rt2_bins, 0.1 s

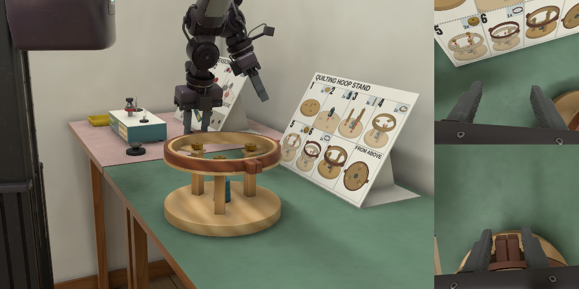R 321 104 157, -7 22 -97, 95 30 0, 35. L 509 185 234, 43 -4 -90, -9 -100 1, 60. Base. Camera 218 -1120 471, 12 95 -27, 99 -13 0

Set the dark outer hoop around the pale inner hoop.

0 128 128 128 127 128 128 157 128 128 128 128 128 128 117 128 128 128
